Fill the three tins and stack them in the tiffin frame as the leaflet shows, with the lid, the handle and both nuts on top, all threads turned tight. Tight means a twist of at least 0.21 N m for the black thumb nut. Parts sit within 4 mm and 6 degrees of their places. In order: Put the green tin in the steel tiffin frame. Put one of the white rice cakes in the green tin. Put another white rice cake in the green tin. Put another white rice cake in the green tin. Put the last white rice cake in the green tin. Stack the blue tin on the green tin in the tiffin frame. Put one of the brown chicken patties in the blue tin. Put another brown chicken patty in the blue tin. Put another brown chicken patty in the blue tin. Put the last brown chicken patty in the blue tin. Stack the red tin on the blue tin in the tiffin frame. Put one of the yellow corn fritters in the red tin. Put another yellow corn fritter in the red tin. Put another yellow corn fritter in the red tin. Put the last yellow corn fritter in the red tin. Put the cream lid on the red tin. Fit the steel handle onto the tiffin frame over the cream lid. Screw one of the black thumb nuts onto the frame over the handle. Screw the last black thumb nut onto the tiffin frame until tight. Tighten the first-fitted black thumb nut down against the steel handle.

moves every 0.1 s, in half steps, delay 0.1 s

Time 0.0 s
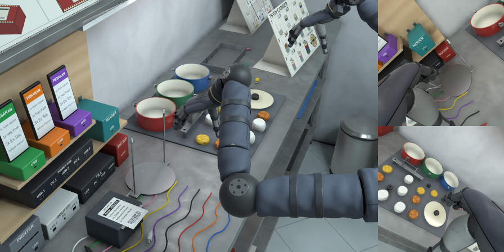C534 R599661606500600500412500547096t515488623i521606624m504606625r487607622l472604602e685661597 L507686520500600500588500453096t515512623i521394624m504394625r487393622l472396602e526670433

hold
E490498
E465492
E432483
E402476
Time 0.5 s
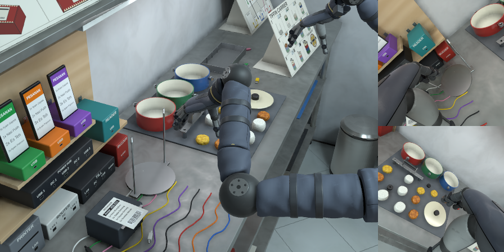C534 R599661606500600500412500547096t515488623i521606624m504606625r487607622l472604602e685661597 L507686520500600500588500453096t515512623i521394624m504394625r487393622l472396602e526670433

E386472
E389473
E410478
E444486
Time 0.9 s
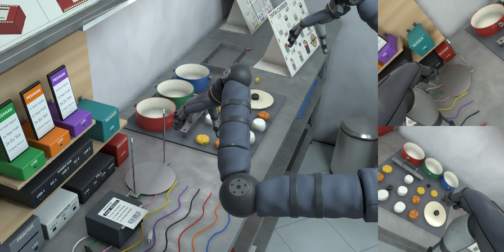C534 R599662606500600500412500547096t515488623i521606624m504606625r487607622l472604602e685661597 L507686520500600500588500453096t515512623i521394624m504394625r487393622l472396602e526670433

hold
hold
hold
hold
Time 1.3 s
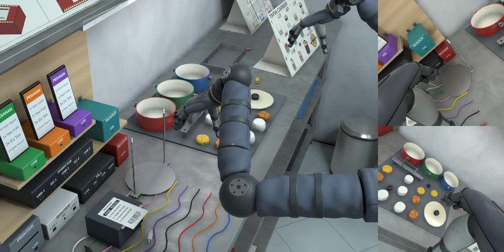C534 R599661606500600500412500547096t515488623i521606624m504606625r487607622l472604602e685661597 L507686520500600500588500453096t515512623i521394624m504394625r487393622l472396602e526670433

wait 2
R500498500 L500498500
R500490500e500490500 L500490500e500490500
R500474500e502474501 L500474500e500474500
R501458498e496466501 L501458498e500462500
R501450498e490462503 L501450498e499454502
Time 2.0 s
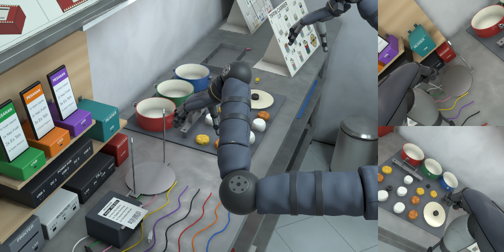C534 R599657606500600500412500547096t515488623i521606624m504606625r487607622l472604602e684657597 L507681520500600500588500453096t515512623i521394624m504394625r487393622l472396602e526665434

R501452498e490462503 L500452500e499456502
R500460500e496464501 L500462500e500462500
R498464499e503460499 L500466500e501464498
R500472500e515452495 L500472500e501466496
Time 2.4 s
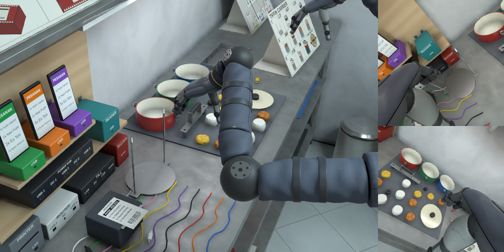C534 R599648606500600500412500547096t515488623i521606624m504606625r487607622l472604602e683649597 L507672520500600500588500453096t515512623i521394624m504394625r487393622l472396602e526655434

R501486498e514470497 L501484498e501480498
R501496498
hold
hold
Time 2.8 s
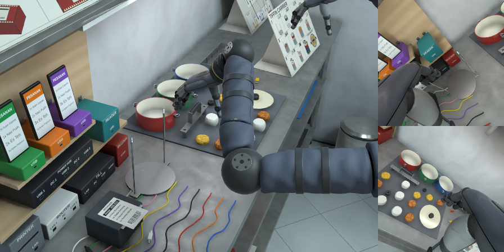C534 R599645605500600500412500547096t515488623i521606624m504606625r487607622l472604602e685645597 L507669519500600500588500453096t515512623i521394624m504394625r487393622l472396602e526653433

hold
Rt500503501i500497501m500497500r500497500l500498501 L502496490
Rt500511501i500489501m500488500r500488500l500491504 L504490476
Rt500512501i500489501m500488500r500488500 L504486455
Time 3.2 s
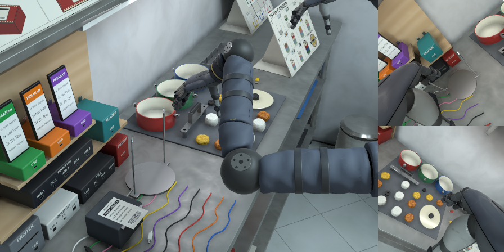C534 R599645606500600500412500547096t515490624i521603625m504604625r488604622l472603603e684645597 L507668518500600500588500453096t515512623i521394624m504394625r487393622l472396602e525653431

Rt500512500i500489500m500488500r500489500 L504482436
Rt500511500i500489500m500488500r500488500l501492503 L504476418
Rt500512500i500489500m500488500r500488500l501485503 L507474409
Rt500513500i500489500m500488500r500488500l500481502 L508474407
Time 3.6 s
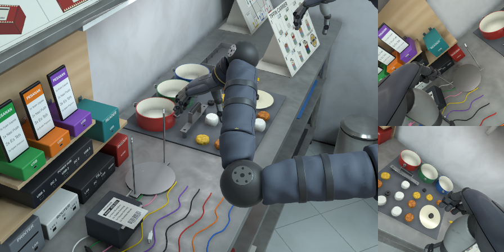C534 R599645606500600500412500547066t515506624i521587626m504587625r488587622l472591608e684645597 L508664503500600500588500453096t515512623i521394624m504394625r487393622l472396602e524653417

Rt500511500i500489500m500488500r500488500l500486501 L506474407e505476410
Rt500510500i500488500m500488500r500488500l500495500 L506474407e509466403
Rt500509500i500494500m500495500r500495500l500496500 L506474407e516472408
Rt500503500i500495500m500496500r500496500l500497500 L506474407
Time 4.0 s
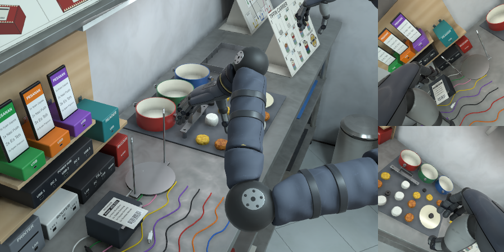C534 R599645606500600500412500547037t515520625i521572626m504572625r488572622l472575609e684645597 L509658483500600500588500453096t515512623i521394624m504394625r487393622l472396602e527648397

Rt500503500 L505472408
Rt500505499i500495499m500497499 L506476417
Rt500502500i500499500m500499500 L507480428
L504486448
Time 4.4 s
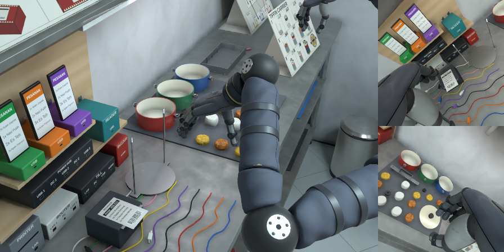C534 R599645605500600500412500547028t515525624i521568625m504569625r488570622l472572609e684645597 L511653464500600500588500453096t515512623i521394624m504394625r487393622l472396602e533646381

L503490469
Rt500499500 L500496487
hold
hold
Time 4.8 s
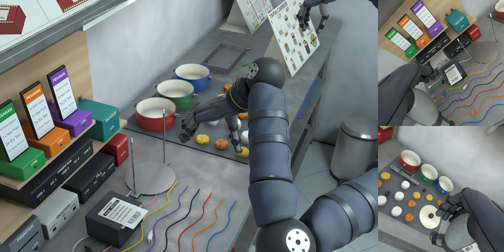C534 R599645605500600500412500547029t515525624i521569626m504569625r488570622l472572609e684645597 L511651458500600500588500453096t515512623i521394624m504394625r487393622l472396602e535645377

hold
hold
B500500496
B500500492
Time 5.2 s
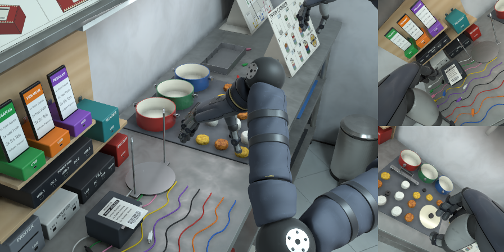C534 R600645606500600500412500548030t515524624i521569626m504569625r488570622l472572609e685645597 L511651458500600500588500452096t515512623i521394624m504394625r487393622l472396602e535645377

B500500492
B505500496
B517500499
B533500500
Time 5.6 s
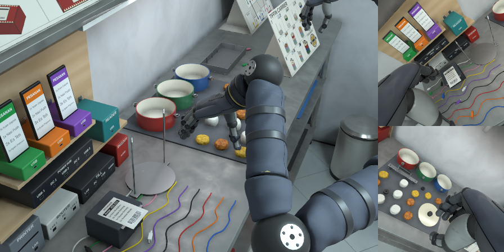C534 R601644607499600500413499549030t515524624i521569626m504569625r488570622l472572609e684645598 L510651461500600500587500451096t515512623i521394624m504394625r487393622l472396602e531645381

B545500501
B551500501
B550500501
L503498499 B542500501
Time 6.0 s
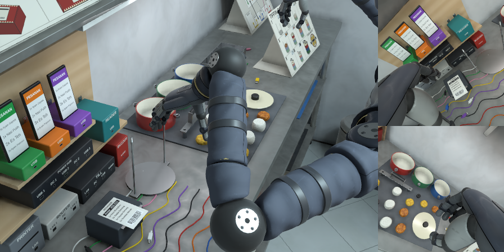C534 R580645619501600500413501549030t515524624i521569626m504569625r488570622l472572609e666645608 L489652472501600500587499451096t515512623i521394624m504394625r487393622l472396602e513645391

B529500500
B514500500
B503500506
B499500518
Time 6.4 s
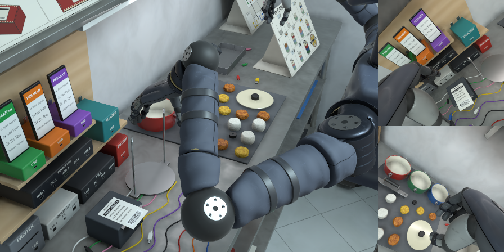C534 R573645622500600500412500548030t515524624i521569626m504569625r488570622l472572609e658645612 L483652475500600500588500452096t515512623i521394624m504394625r487393622l472396602e506645394

B499500533
R494500498 L497502497 B500500545
R490502498 B500500556
B500500564
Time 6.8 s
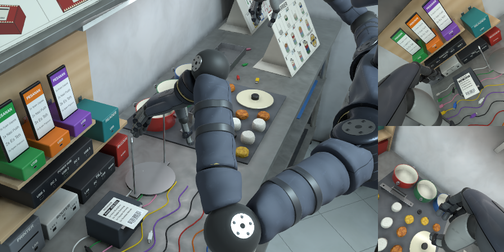C534 R555645614500600500407500537030t515524624i521569626m504569625r488570622l472572609e640645616 L485651457500600500593500463096t515512623i521394624m504394625r487393622l472396602e518645380

L502498496 B500500570
B500500573
R501498498 B500500574
B500500572
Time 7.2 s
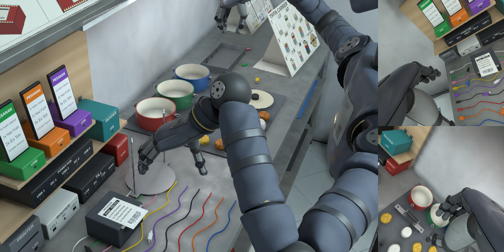C534 R526645596500600500401500515030t515524624i521569626m504569625r488570622l472572609e609645617 L493651428500600500599500484096t515512623i521394624m504394625r487393622l472396602e542645360

B500500566
B500500558
B500500549
B500500538
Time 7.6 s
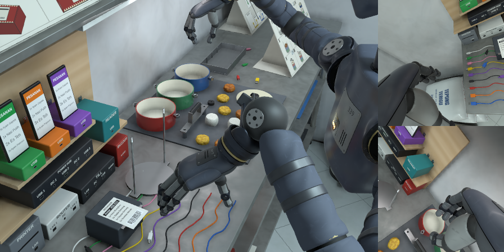C534 R506645577500600500400500497030t515524624i521569626m504569625r488570622l472572609e583646612 L503651405500600500600500503096t515512623i521394624m504394625r487393622l472396602e564645347

R503500503 L500500503 B500500524
B500500510
R502500506 L498500504
hold
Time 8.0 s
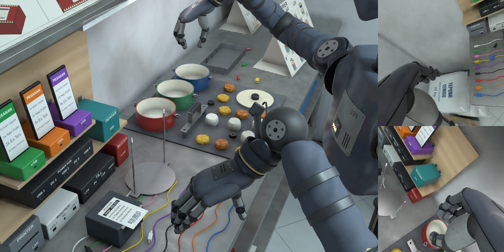C534 R501645572500600500400500493030t515524624i521569626m504569625r488570622l472572609e578645611 L506651400500600500600500507096t515512623i521394624m504394625r487393622l472396602e570645345

R501500502
hold
hold
E497507
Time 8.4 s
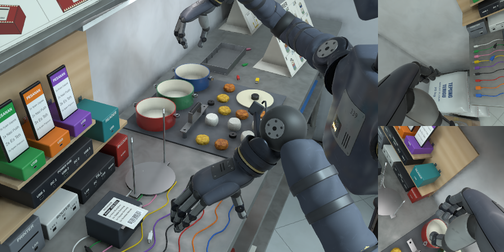C534 R502645573500600500400500493030t515524624i521569626m504569625r488570622l472572609e578645611 L506651400500600500600500507096t515512623i521394624m504394625r487393622l472396602e570645345

E489527
E479552
E473566
E476558
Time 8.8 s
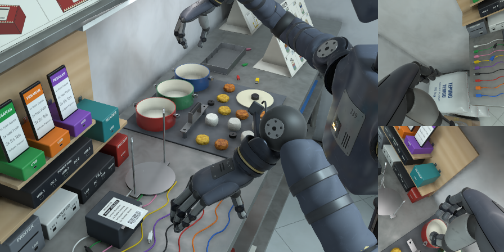C534 R502645573500600500400500493030t515524624i521569626m504569625r488570622l472572609e578645611 L506651401500600500600500507096t515512623i521394624m504394625r487393622l472396602e570645345

hold
hold
hold
hold
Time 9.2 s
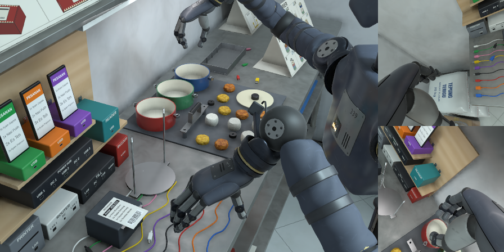C534 R502645573500600500400500493030t515524624i521569626m504569625r488570622l472572609e578645611 L506651401500600500600500507096t515512623i521394624m504394625r487393622l472396602e570645345

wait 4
R499502501500502500500
R494508503499506499500
R490514507499510496500e496496499
R486518508499516496500e497496500
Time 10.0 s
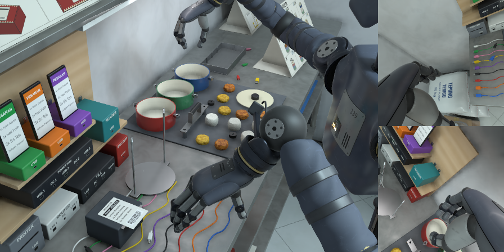C534 R501646573501600499400501496030t515524624i521569626m504569625r488570622l472572609e578645611 L506651401500600500600500507096t515512623i521394624m504394625r487393622l472396602e570645345

R483524511499520496500e496494499
R480530514497524494500e497498500
R476534518497528494500e493496499
R474540523499530496500e497498500
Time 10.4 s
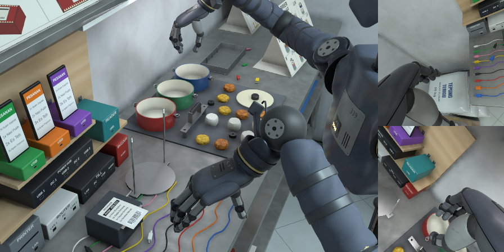C534 R497652576505600497401505512030t515524624i521569626m504569625r488570622l472572609e577644611 L506651400500600500600500507096t515512623i521394624m504394625r487393622l472396602e570645345

R473546527501534496500e497498500
R474552531501538496500e497498500
R476554535503540497500e493494499
R477556540506540497500e494494500
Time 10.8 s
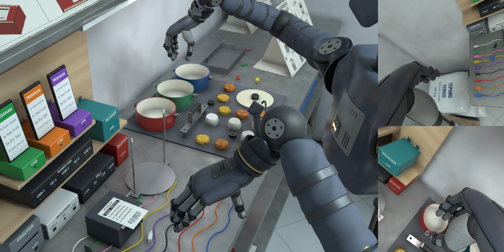C534 R491662582508600496408509538030t515524624i521569626m504569625r488570622l472572609e576644610 L506651401500600500600500507096t515512623i521394624m504394625r487393622l472396602e570645345

R480556545507542499500e493494499
R483558548510542501500e494492500
R487558552513540504500e497494500
R491556557514540506500e497496500
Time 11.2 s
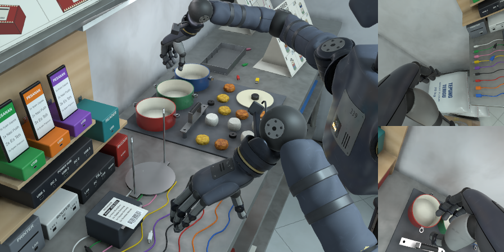C534 R487675592507600499425506565030t515524624i521569626m504569625r488570622l472572609e575642610 L506651401500600500600500507096t515512623i521394624m504394625r487393622l472396602e570645345

R494554559516540507500e494494500
R498550561517536509500e497494500
R501546561518532510500e499496501
R506542559517530511500e499494501
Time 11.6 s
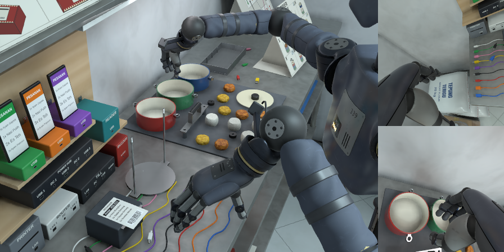C534 R486687606503600510446493584030t515524624i521569626m504569625r488570622l472572609e574641610 L506651401500600500600500507096t515512623i521394624m504394625r487393622l472396602e570645345

R508536559517528511500e499494501
R511532557520524511500e499496501
R511528551520520511500e499496501
R511522548517518511500e499496501
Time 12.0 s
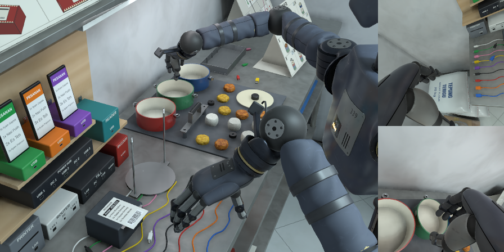C534 R487694619497597523465477591030t515524624i521569626m504569625r488570622l472572609e574640610 L506651401500600500600500507096t515512623i521394624m504394625r487393622l472396602e570645345

R511516542516516510500e499496501
R510514535514512509500e501498501
R508510531510508507500e499498501
R507508524508506506500e500498500
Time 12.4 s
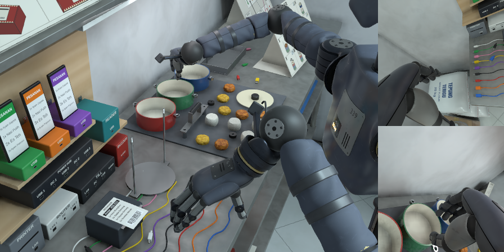C534 R489698629493594534477465591030t515524624i521569626m504569625r488570622l472572609e574639610 L506651401500600500600500507096t515512623i521394624m504394625r487393622l472396602e570645345

R506506517507504504500e501500501
R504504510504504501500
R501500504501502501500
hold
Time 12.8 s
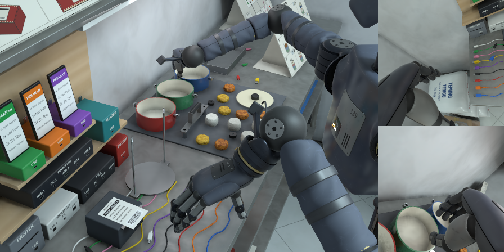C534 R490699632492592538481461590030t515524624i521569626m504569625r488570622l472572609e574639610 L506651401500600500600500507096t515512623i521394624m504394625r487393622l472396602e570645345

hold
R501512501t500501500i500499500m500499500r500499500l500499500
R501528501
R500554500
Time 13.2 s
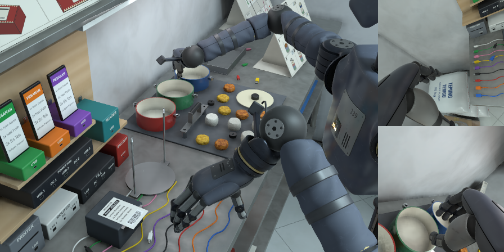C534 R490701632492592538481461590029t515525624i521568626m504569625r488569622l472572609e574640610 L506651400500600500600500507096t515512623i521394624m504394625r487393622l472396602e570645345

R500578500
R500594500e460516486
R499596501
R499584501
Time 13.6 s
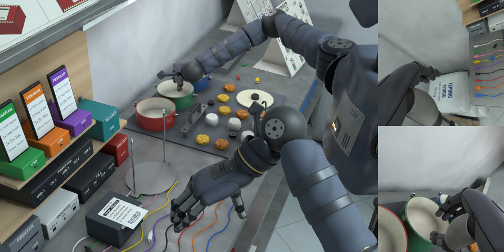C534 R490718633492592538481461590028t515525624i521568626m504568625r488569622l472571609e566644607 L506651401500600500600500507096t515512623i521394624m504394625r487393622l472396602e570645345

R503572500
R503550500
R501532499
R500516500
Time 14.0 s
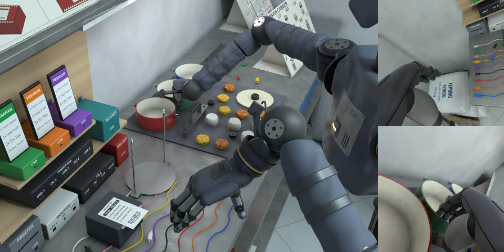C534 R490732633492592538481461590028t515525624i521568626m504568625r488569622l472571609e561648604 L506651401500600500600500507096t515512623i521394624m504394625r487393622l472396602e570645345

R500504500
hold
Rt500504500i500495500m500496500r500495500l500496500
Rt500505500i500494500m500495500l500495500
